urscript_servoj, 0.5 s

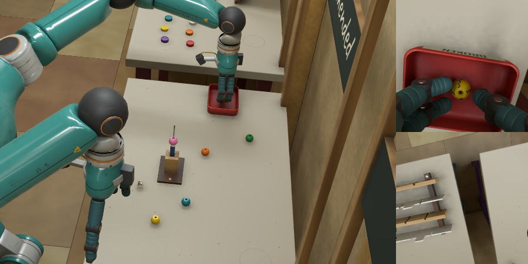R joints 166 73 -98 77 122 -115 -50, 498 -263 307, 0 0 -100, 0 100 0, 126, tips 0 -75 146, 12 74 147, -12 74 147. L joints 135 87 -110 70 -69 83 113, 580 480 34, 1 0 -100, -28 96 0, 19, tips 0 19 145, 12 -18 146, -12 -17 147. Torso joints 311. Base. Camera 741 -940 1150, -11 74 -66, 97 22 8
servoj([2.8940, 1.2825, -1.7092, 1.3384, 2.1377, -2.0069, -0.8682]) # right
rq_move(0) # right
set_thumb([0.000, -0.075, 0.146]) # right
set_index([0.012, 0.074, 0.147]) # right
set_middle([-0.012, 0.074, 0.147]) # right
servoj([2.3634, 1.5220, -1.9188, 1.2236, -1.1999, 1.4551, 1.9669]) # left
rq_move(216) # left
set_thumb([0.000, 0.019, 0.145]) # left
set_index([0.012, -0.018, 0.146]) # left
set_middle([-0.012, -0.017, 0.147]) # left
set_torso([0.311])
set_base([0.000, 0.000, 0.0000])

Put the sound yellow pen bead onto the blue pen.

servoj([2.8968, 1.2809, -1.7083, 1.3341, 2.1374, -2.0104, -0.8693]) # right
servoj([2.5264, 1.4428, -1.9014, 1.1884, -1.1834, 1.6180, 2.0111]) # left
rq_move(210) # left
set_thumb([0.000, 0.020, 0.145]) # left
set_index([0.012, -0.019, 0.146]) # left
set_middle([-0.012, -0.019, 0.146]) # left
set_torso([0.310])
set_base([0.000, 0.000, 0.0001])
